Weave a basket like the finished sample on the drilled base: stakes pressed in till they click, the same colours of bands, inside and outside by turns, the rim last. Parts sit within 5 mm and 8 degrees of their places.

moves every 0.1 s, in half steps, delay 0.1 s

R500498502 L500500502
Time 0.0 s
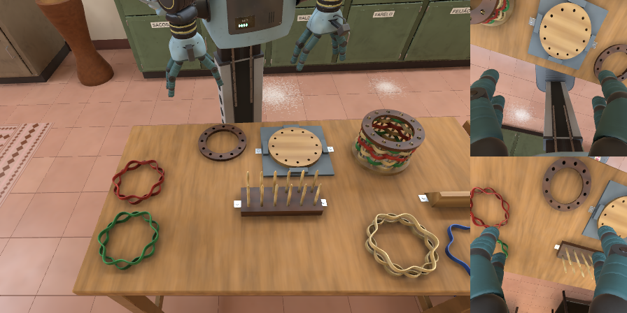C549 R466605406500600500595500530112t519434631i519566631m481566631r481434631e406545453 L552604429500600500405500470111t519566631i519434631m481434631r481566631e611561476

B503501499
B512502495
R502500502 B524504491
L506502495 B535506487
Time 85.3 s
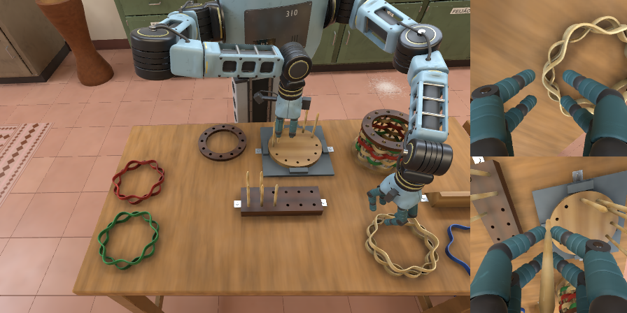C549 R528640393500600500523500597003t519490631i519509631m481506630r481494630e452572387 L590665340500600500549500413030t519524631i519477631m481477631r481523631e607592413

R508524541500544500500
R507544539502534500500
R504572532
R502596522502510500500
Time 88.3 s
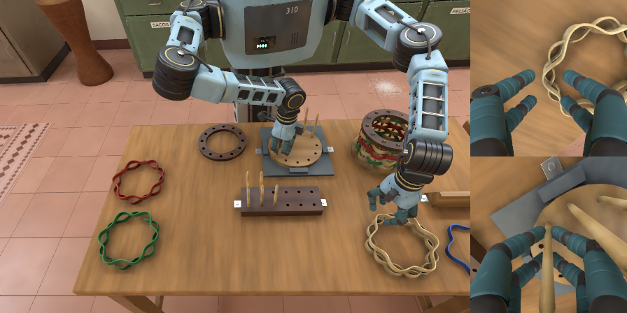C549 R529669401499600501547500588005t519489631i519511631m481506631r481492630e461583385 L590665340500600500549500413030t519524631i519477631m481477631r481523631e606591413

R498470502t500492500i500507500m500509500r500492500
R500442502m500509501
R500408502t500497500m500508501r500493501
R500382498
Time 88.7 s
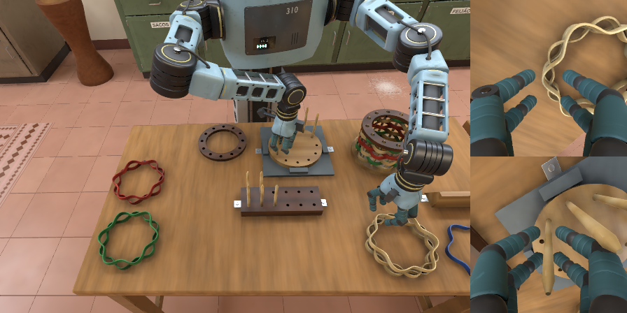C549 R529664401500600500547500588018t519482631i519516631m481514631r481486630e460581385 L590665340500600500549500413030t519524631i519477631m481477631r481523631e606591413

R497368482500498500500
R494374458500494500500
R489408421500488500500
R485446387500482500500
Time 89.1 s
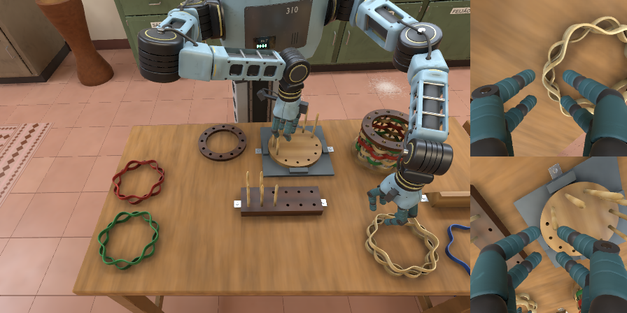C549 R529644397501600500546500589019t519483631i519518631m481517631r481483631e456573386 L590665340500600500549500413030t519524631i519477631m481477631r481523631e606591413

R482476363500478500500
R480492353500476500500
R479498347498476500500e504512497
R480508351498476500500
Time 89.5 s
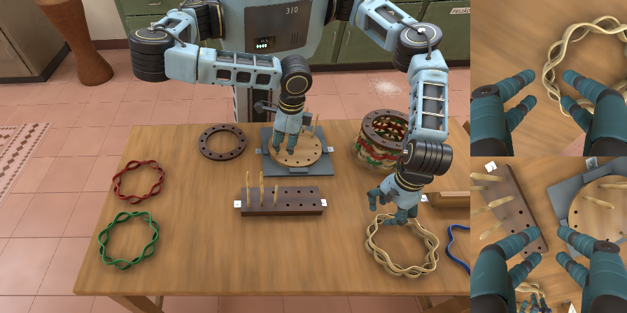C549 R527640376501600501535499594019t519483631i519518631m481517631r481483631e451573387 L590665340500600500549500413030t519524631i519477631m481477631r481523631e606591413

R481534365496478501500
R483566389496482501500
R488602427496488501500
R493626461
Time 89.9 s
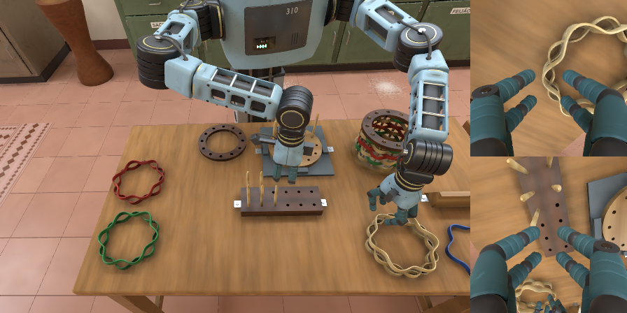C549 R524646356500600501524499597019t519483631i519518631m481517631r481483631e454576386 L590665340500600500549500413030t519524631i519477631m481477631r481523631e606591413

R495626485
R498610498
R498584502
R501562504
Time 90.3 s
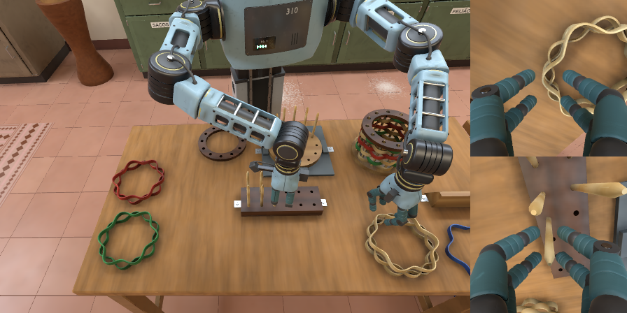C549 R523664352500600501523499597019t519483631i519518631m481517631r481483631e457586385 L590665340500600500549500413030t519524631i519477631m481477631r481523631e607591413

R500538502
hold
hold
hold
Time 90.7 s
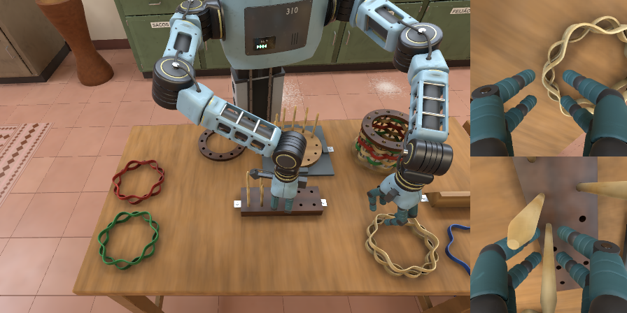C549 R523671352500600500522500597019t519483631i519518631m481517631r481483631e459590385 L590665340500600500549500413030t519524631i519477631m481477631r481523631e606591413

hold
Rt500505500i500495500m500494500r500505500
hold
Rt500505500i500495500m500494500r500505500
Rt500505500i500494500m500494500r500505500
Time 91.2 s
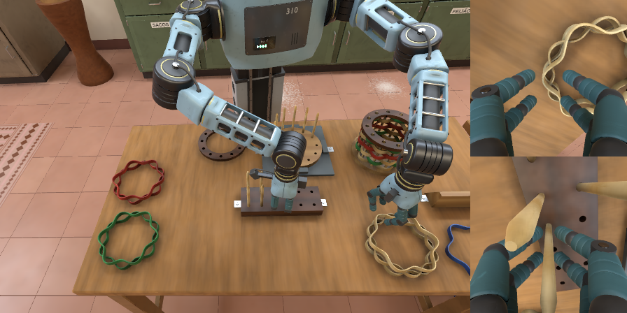C549 R523671352500600500522500597010t519487631i519513631m481512631r481487631e459590385 L590665340500600500549500413030t519524631i519477631m481477631r481523631e606591413

Rt500505500i500495500m500494500r500505500
Rt500505500i500494500m500494500r500505500
Rt500500499i500499500m500495500r500505500
Rt500503499i500496498m500498499r500502499
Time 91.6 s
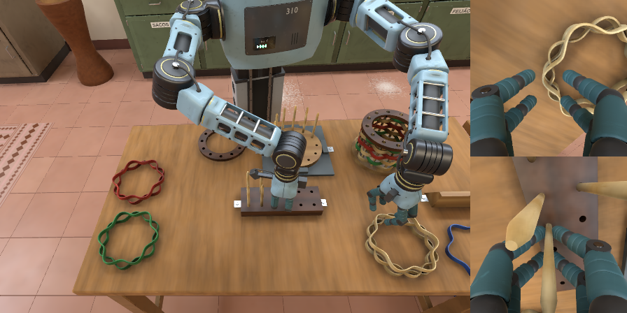C549 R523671352500600500522500597004t519490632i519511632m481507632r481492631e459590385 L590665340500600500549500413030t519524631i519477631m481477631r481523631e606591413

Rt500506497i500491496m500494496r500506497
Rt500510496i500486494m500489494r500511494
R498488502t500510496i500485494m500488494r500512494
R498466502i500486493
R498432502
R498400502i500486493
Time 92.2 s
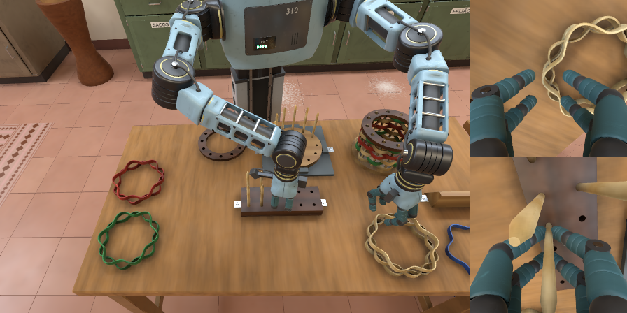C549 R523669352500600500523500597003t519491631i519510632m481505630r481494630e458589385 L590665340500600500549500413030t519524631i519477631m481477631r481523631e606591413

R501376508
R505362515e489432506
R512374541502496500500
R523404577502490502500
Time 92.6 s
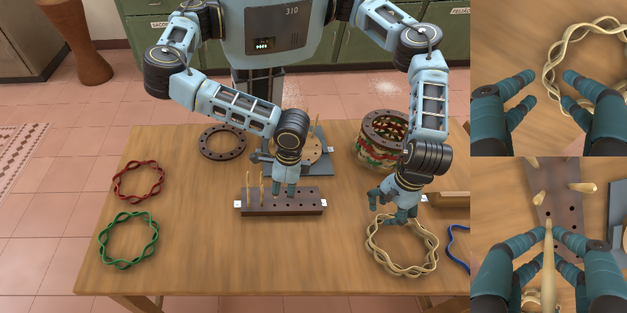C549 R524652353500600499523501597003t519491631i519510631m481505630r481494630e455581385 L590665340500600500549500413030t519524631i519477631m481477631r481523631e606591413

R533440612502482502500
R539468633500480502500
R542486645500478500500
R542494649502478500500
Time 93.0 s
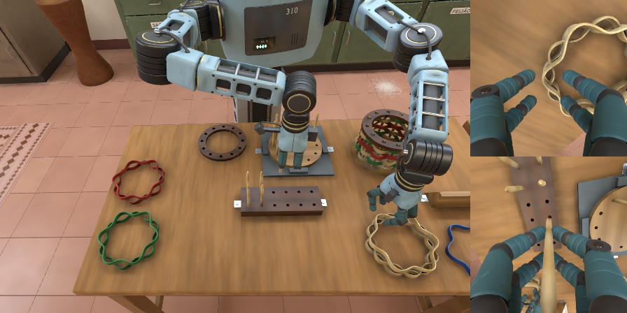C549 R528640367500600499516501599002t519491631i519510631m481505630r481494630e454574386 L590665340500600500549500413030t519524631i519477631m481477631r481523631e606591413

R541514643502480500500
R537544629502482502500
R529578600502486500500
R518606564
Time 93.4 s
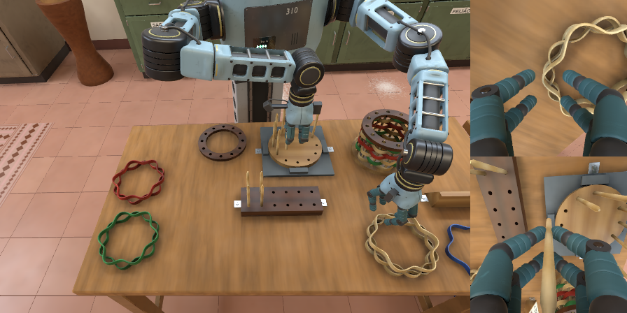C549 R535643391500600499504501600002t519491631i519510631m481505630r481494630e462574386 L590665340500600500549500413030t519524631i519477631m481477631r481523631e606591413

R508608533
R501592514
R497564507
R497536505
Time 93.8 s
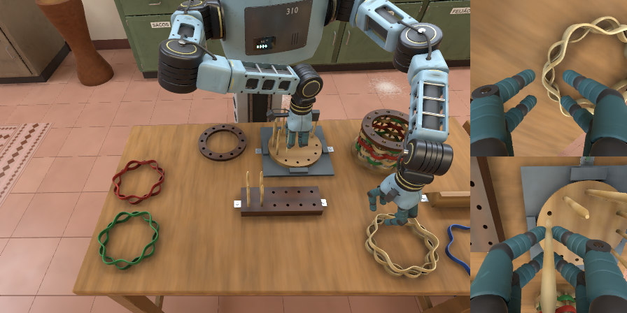C549 R537657396500600500501500600002t519491631i519510631m481505630r481494630e465580385 L590665340500600500549500413030t519524631i519477631m481477631r481523631e606591413

hold
R498506502500500500500
hold
hold
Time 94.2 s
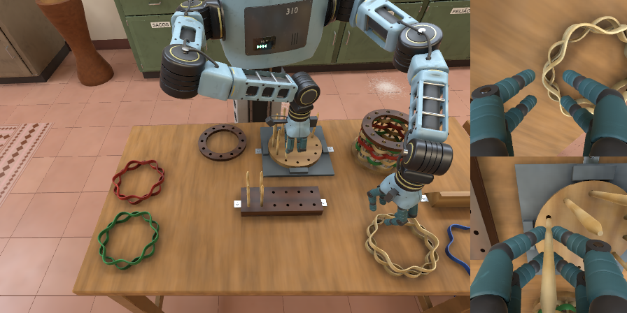C549 R537662396500600500501500600002t519491631i519510631m481505630r481494630e465582385 L590665340500600500549500413030t519524631i519477631m481477631r481523631e606591413

hold
R500508502
R500518502
R500522500
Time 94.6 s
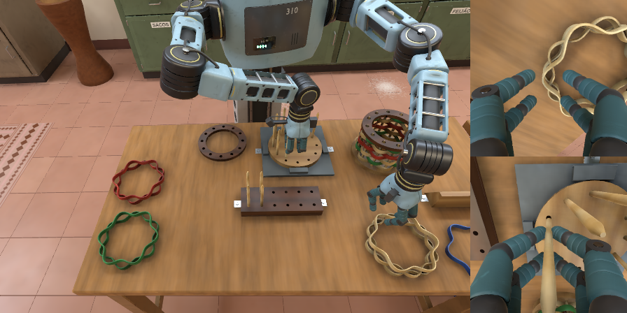C549 R537663396500600500501500600002t519491631i519510631m481505630r481494630e466583385 L590665340500600500549500413030t519524631i519477631m481477631r481523631e606591413

R500522500e510506500
R500522502
R498524502
R498524502
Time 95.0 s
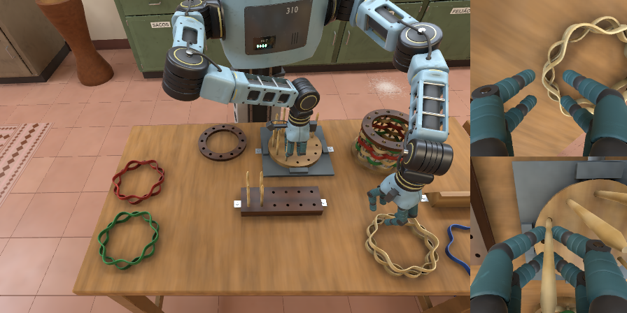C549 R537667396500600500501500600002t519491631i519510631m481505630r481494630e467584385 L590665340500600500549500413030t519524631i519477631m481477631r481523631e606591413

R498524500
R498520500
hold
hold
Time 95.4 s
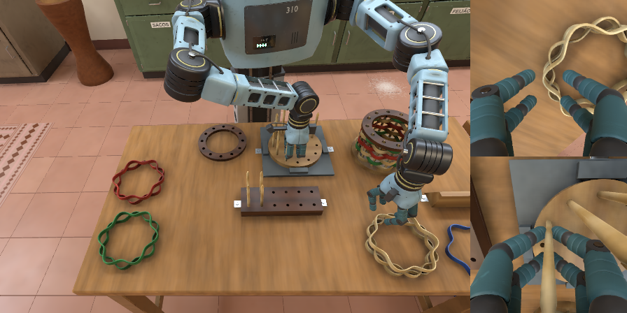C549 R537669396500600500501500600002t519491631i519510631m481505630r481494630e467585385 L590665340500600500549500413030t519524631i519477631m481477631r481523631e606591413

hold
R498504502t500505498i500493497m500494497r500506497
R498502502t500501500i500501500m500499500r500499500
R498498502t500498500i500502500m500502500r500498500
R498490502t500496500i500504500m500504500r500496500
R498470502t500491500i500508500m500511500r500492500
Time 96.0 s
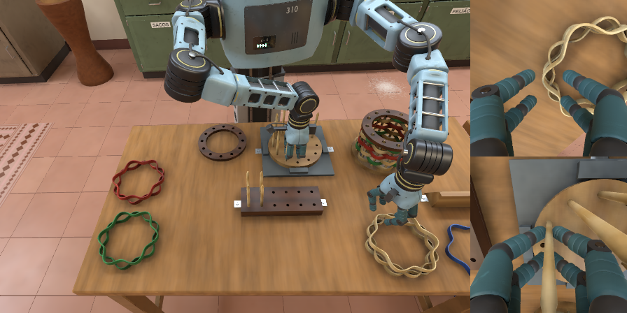C549 R537669396500600500501500600005t519490631i519512631m481506631r481492631e467585385 L590665340500600500549500413030t519524631i519477631m481477631r481523631e606591413

R498446502r500492500
R498412500t500495500i500503500
R498386500m500504500
R493374493500498500500
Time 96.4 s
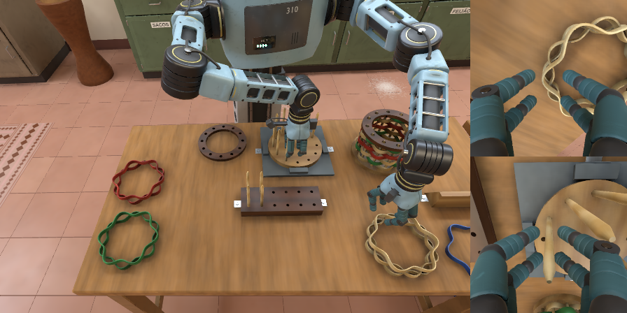C549 R537660396500600500501500600020t519482631i519518631m481516631r481484631e465579385 L590665340500600500549500413030t519524631i519477631m481477631r481523631e606591413

R485378485500494500500t500501500
R472406469500482502500
R457438453500468502500
R444468439500456502500
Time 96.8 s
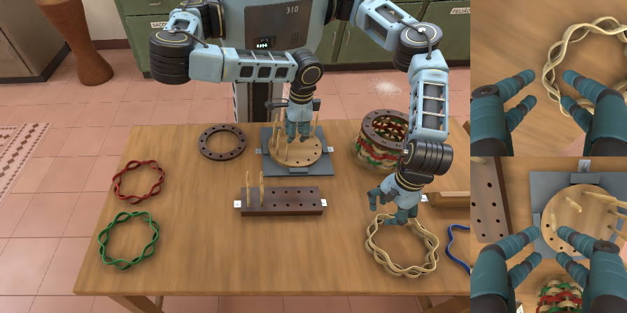C549 R535644394501600500498500600019t519482631i519518631m481517631r481483631e460573386 L590665340500600500549500413030t519524631i519477631m481477631r481523631e606591413

R436486429500450500500
R432498421500448500500
R430502420500448500500
R433506423500450502500
